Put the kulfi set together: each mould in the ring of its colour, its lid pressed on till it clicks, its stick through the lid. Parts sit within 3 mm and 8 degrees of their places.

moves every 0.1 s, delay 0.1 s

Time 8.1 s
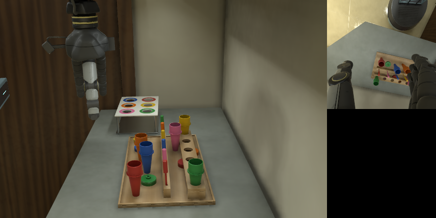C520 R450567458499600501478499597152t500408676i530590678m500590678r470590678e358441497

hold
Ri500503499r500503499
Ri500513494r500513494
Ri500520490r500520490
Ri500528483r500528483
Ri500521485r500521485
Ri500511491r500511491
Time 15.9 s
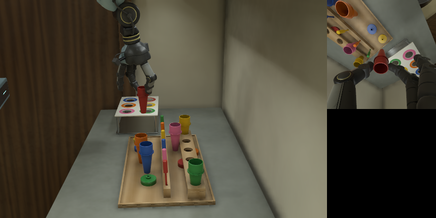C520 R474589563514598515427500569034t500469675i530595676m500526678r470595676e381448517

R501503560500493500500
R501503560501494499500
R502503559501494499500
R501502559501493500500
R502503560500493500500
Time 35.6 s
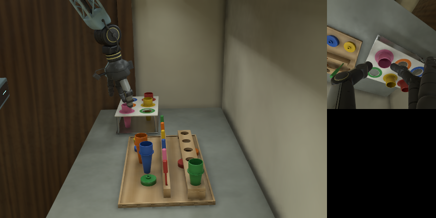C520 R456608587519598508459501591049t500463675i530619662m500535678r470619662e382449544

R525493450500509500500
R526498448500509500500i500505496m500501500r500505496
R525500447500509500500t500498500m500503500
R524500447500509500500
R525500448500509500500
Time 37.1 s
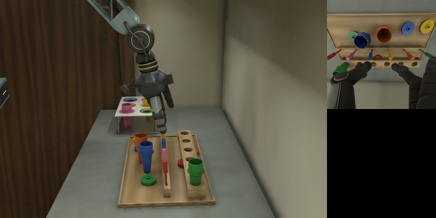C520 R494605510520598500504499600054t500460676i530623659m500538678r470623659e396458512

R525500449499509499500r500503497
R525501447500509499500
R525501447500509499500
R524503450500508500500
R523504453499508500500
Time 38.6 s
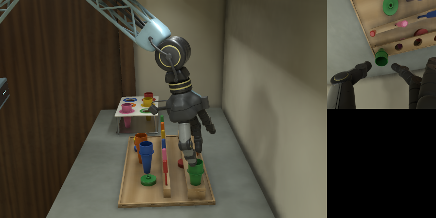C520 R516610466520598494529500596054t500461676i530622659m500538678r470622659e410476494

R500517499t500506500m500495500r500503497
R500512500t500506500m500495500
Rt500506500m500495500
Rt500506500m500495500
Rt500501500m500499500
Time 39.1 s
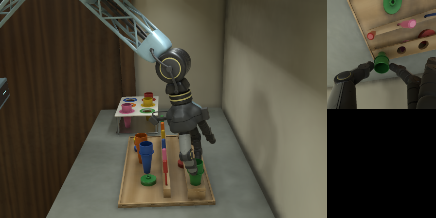C520 R516617466520598494529500596039t500468676i530621660m500531678r470621660e413480493

Rt500505498i500502498m500492497r500502498
R500499500t500509497i500498502m500485495r500498501
R500493500t500511496i500494505m500482494r500494504
R500484500i500492506r500493505
R499470501499500499500t500511497i500492506m500483495r500496503
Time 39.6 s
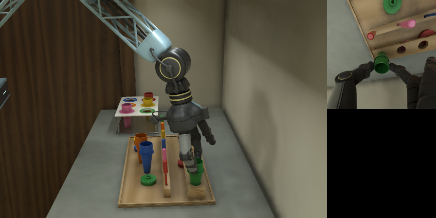C520 R516616466520598494529500596035t500470676i530619662m500529677r470615665e412479493

R498460504499500498500i500493505r500499501
R494456516499496497500i500493504r500501499
R490460530499493496500
R486469543499490496500i500495503m500483495r500500499
R485477550499488497500i500493504
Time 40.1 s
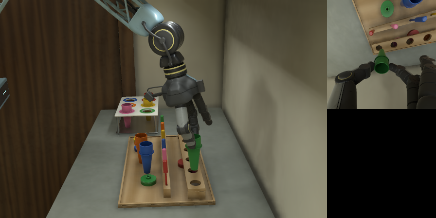C520 R514597472525597494524500597034t500471675i530606671m500528677r470606672e402467498

R484484553500487499500
R483488553500487500500
R483490554500487500500e483484517
R483492555500486500500i500498501e485486516
R483493555501486500500e486488514
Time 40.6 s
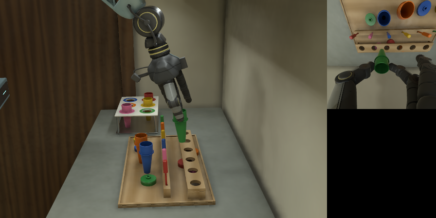C520 R505589498529596499502501600034t500471675i530600674m500528677r470602674e391456507

R483493554501486501500e486489512
R484492554501487501500
R484491555500487500500
R483492554500486500500
R483492555501486500500
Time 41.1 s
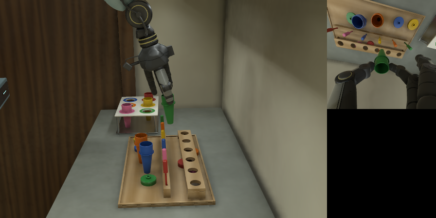C520 R496585526528596506478501598034t500471675i530599675m500528677r470602674e384450514

R484493554501487501500
R484493554501487500500
R484492555500486500500
R483493555500486500500
R484495555500486501500
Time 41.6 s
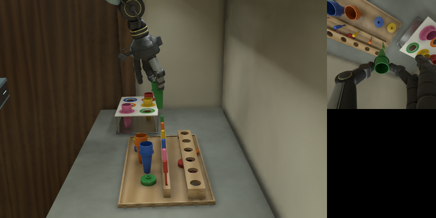C520 R487581554527596512455501590034t500471675i530599675m500528677r470602674e379447520

R484498555501487501500
R484505554500487502500
R485513551499487502500
R488526544498489503500
R492534532497492504500
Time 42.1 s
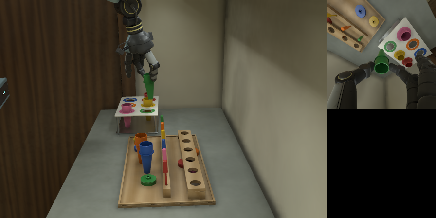C520 R478582582521596517436501576034t500471675i530599675m500528677r470602674e381448526

R496532517498496504500
R498522507499498502500
R499510501499500501500
R499503500
R500501500500500500500
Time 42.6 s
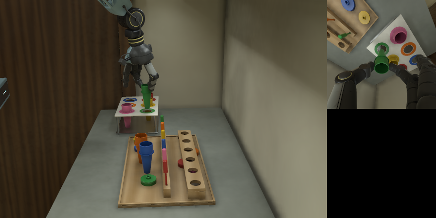C520 R476595591515598515430500571034t500471675i530598675m500528677r470602674e390454532

hold
R500500499
R500505500
R500513500
R500525500
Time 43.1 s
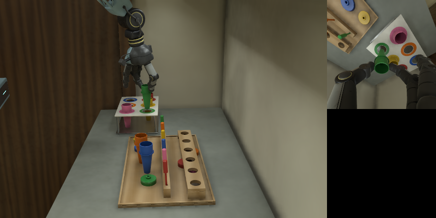C520 R476595591515598515430500571034t500471675i530598675m500528677r470602674e391454532

R500533500
R500536500
R500532500
R499524499
R500516500t500508498i500499500m500487497r500505497
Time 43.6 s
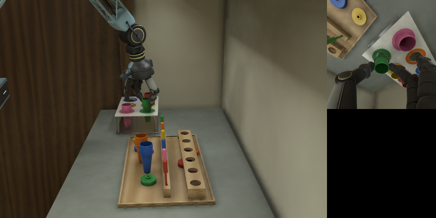C520 R476611591515598515430500571034t500471675i530598675m500528677r470602674e399460535

R499509500t500503499m500496499r500502499
R500504500t500499500i500501500m500501500r500500501
Ri500501500r500499501
Rt500499500
Rt500499500m500500499r500498501
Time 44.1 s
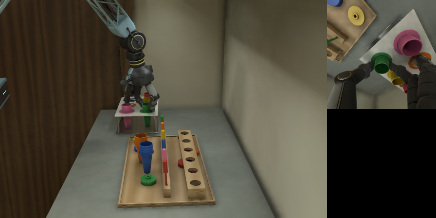C520 R476615591515598515430500571038t500469675i530599675m500530678r470602674e402462535

Rt500496500i500504497m500502500r500504498
Rt500493500i500512493m500506500r500511493
Rt500493500i500516490r500517489
R500495500t500496500i500516489m500503500r500514490
R500488500i500513490r500510492
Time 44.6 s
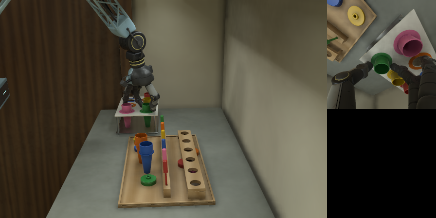C520 R476616591515598515430500571049t500463676i530611668m500535677r470614666e402462536

R500482495500503500500i500510492
R499480488500506500500r500506495
R498484480500510500500i500504497
R499488473500514500500
R499493470500517500500
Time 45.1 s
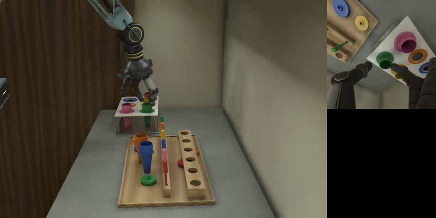C520 R475608585517598513438500578050t500462676i530624657m500536677r470623658e396458534

R499495469500518500500
R498497468500517500500e488492504
R498498468500517500500t500499500m500501500
R498500468500517500500t500497500m500502500
R499500468499518500500
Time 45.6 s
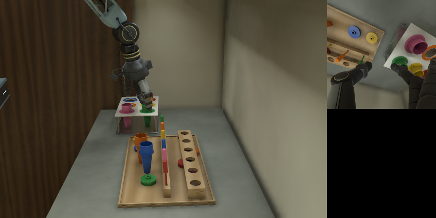C520 R475606569520598508465500594051t500462676i530625657m500536677r470623658e389453534

R499499468499518500500t500498500
R498499469500517500500
R498499468500517500500
R499500467500517500500
R499500468499517501500
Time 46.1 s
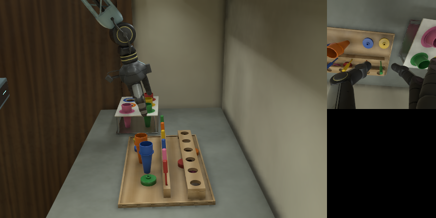C520 R475605552521598502496499600054t500460676i530625657m500537677r470623658e386451534

R498500469499517501500
R499499469499517500500
R499499468500518500500
R499499468500518500500
R499500468500517500500
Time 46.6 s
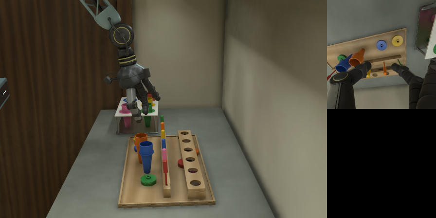C520 R474605536520598495527500596054t500460676i530625657m500537677r470623658e385450534

R499500468499517500500
R499501468499517500500
R499502470499517500500
R498504471500516500500
R499505477500512500500
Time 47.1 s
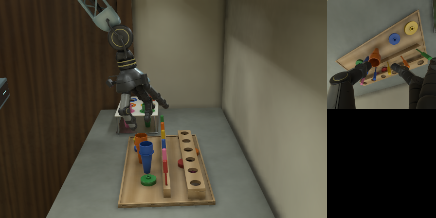C520 R474606520518598489555500584054t500460676i530625657m500537677r470623658e386451534

R499507484500508500500
R500505493499504500500
hold
R500500500
hold
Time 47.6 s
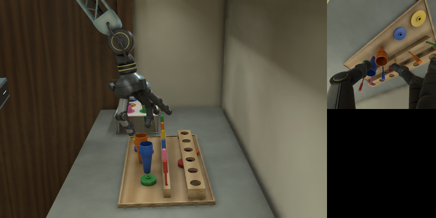C520 R474608514516598487563500578054t500460676i530625657m500537677r470623658e388452534

hold
R500502500500499500500
R500504499500497500500
R501510499500496500500
R501516499500495500500
R501518499500496500500t500504500m500497500
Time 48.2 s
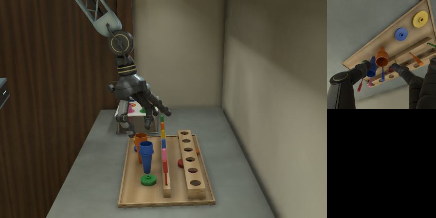C520 R474610513517598487560500580054t500460676i530625657m500537677r470623658e389453533

R500516499m500496500
R500510499t500505500
Rt500504500m500496500
Rt500505500m500496500
Rt500504500
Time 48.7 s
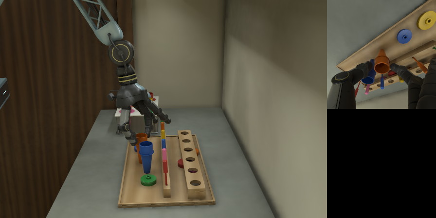C520 R474617513517598488558500582046t500464676i530625657m500533677r470623658e394456532

Rt500504500m500496500
Rt500504500
Rt500501500m500499500
Rt500504499i500498501m500493498r500499500
Rt500508497i500494505m500486496r500496504
Rt500511497i500493506m500483495r500492506
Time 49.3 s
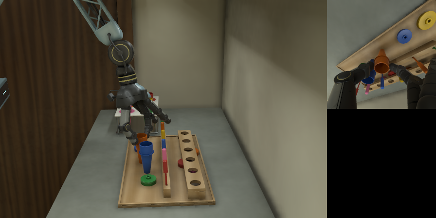C520 R474616513517598488557500582038t500469676i530624658m500530678r470623659e394456532

R500495501i500492506r500492506
R500488501t500511497i500492506m500484495r500492506
R498479509500496500500i500492506r500492505
R495474521501492500500i500492505r500492505
R493473534501487500500i500492505r500493504
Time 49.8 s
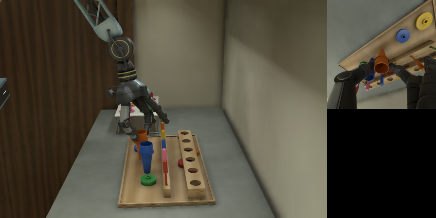C520 R474612514517598488556500583035t500470675i530613667m500528677r470610668e391454532

R492476542500484500500i500492505r500493504
R491481546500482500500i500492505r500493503
R491484546500482500500
R491485546500482501500r500495502
R491485546501483501500r500496502
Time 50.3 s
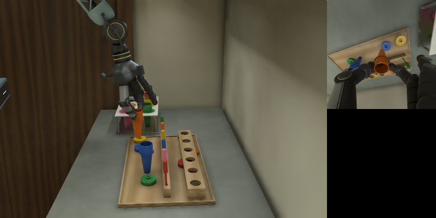C520 R470601535521598493531500595035t500470675i530601674m500528677r470599674e379447534

R491486546501483500500
R491486545501482500500e487494507
R491486546500482500500e489495507
R491487547500482500500e490496504
R491486546501483500500e492497502
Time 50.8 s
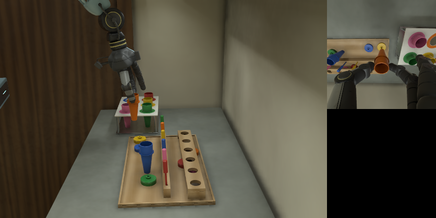C520 R464593559521598500500500600035t500470675i530599675m500528677r470595676e371443537

R491486545501482501500e493498503
R492486546501482501500
R492486546501482500500
R492486545501482500500
R491488546501482500500
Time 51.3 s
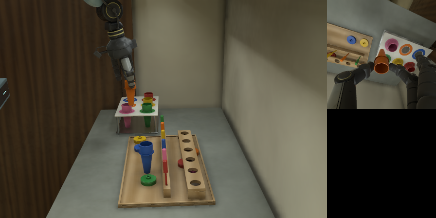C520 R460586582520598507468499595035t500470675i530599675m500528677r470595676e368442539

R492493546500483500500
R492500545500483501500
R493513539501485501500
R494526531501488500500
R497530519501493500500
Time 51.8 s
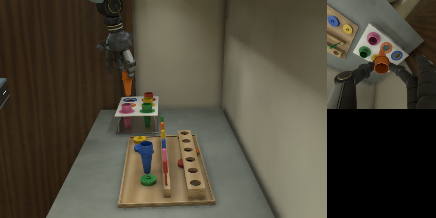C520 R455585605516598513441499581035t500470675i530599675m500528677r470595676e372444543

R498523509501496500500
R500513501
R499505499
hold
hold
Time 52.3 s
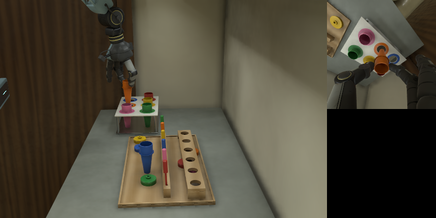C520 R454595610515598515436498576035t500470675i530599675m500528677r470595676e378448546

R501506499
R501513499
R501525499
R500533499
R500536499
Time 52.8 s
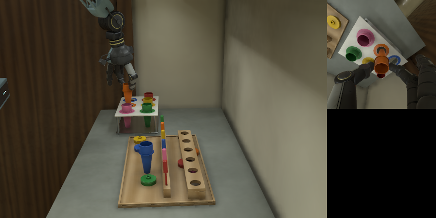C520 R454600610515598515436498576035t500470675i530599675m500528677r470595676e382450547

R500533499
R499524500
R499516500t500508498m500488497
R500508500t500503499m500496499
R500504499t500499500m500501500
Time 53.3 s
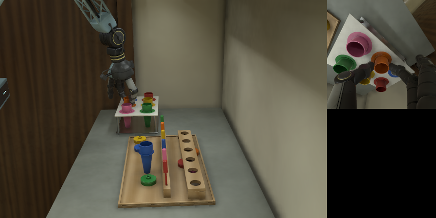C520 R454615610515598515436498576035t500470675i530599675m500528677r470595676e390456552

hold
R500501500t500499500
Rt500499500m500500499
Rt500496500m500502500
Rt500495500m500504500
hold
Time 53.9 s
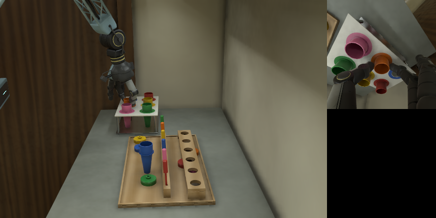C520 R454616610515598515436498577040t500468675i530599675m500531677r470595676e390457552

Rt500497500i500509494r500511494
R500494500i500515491r500517491
R500487499i500520487m500501501r500517490
R502479492500498500500i500514490r500516489
R504473481499495500500t500499501r500513490
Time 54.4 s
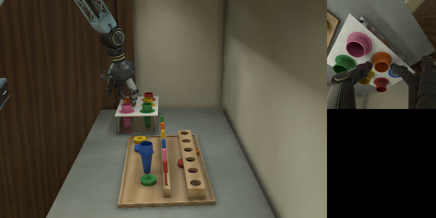C520 R454613610515598515436498576048t500463675i530614666m500535677r470610668e389456551

R509477466499491500500i500505496r500510492e489488473
R511486452499487500500t500499500i500505496m500501500r500506495e493491474
R513496448500486500500t500496500i500505496m500504500e499496474
R513500448500486500500t500495500m500505500e504499470
R513503449499486500500e508503466
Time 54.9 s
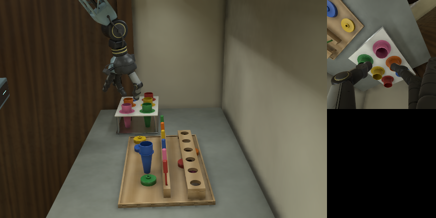C520 R459605592513598516423499564051t500462676i530623659m500536678r470624658e385451539

R513505448499485500500e510506463
R513511448499486500500e513509462
R512520449499486500500e518514464
R510530456499488500500
R508539467499491500500
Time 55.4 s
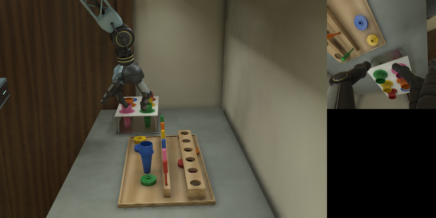C520 R465609566509598518409500542059t500458676i530624657m500540678r470624657e391454520

R505540480499495500500
R502532491500498500500
R500519497
R500508499
hold
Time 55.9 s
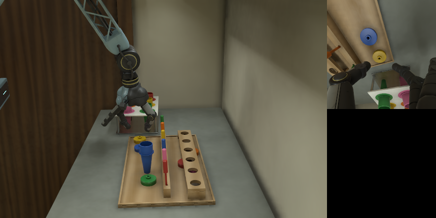C520 R468626556506598519406500534059t500458676i530624657m500540678r470624657e403464513

R500500501499500500500
hold
hold
R502504499
R504509498t500501500m500499500
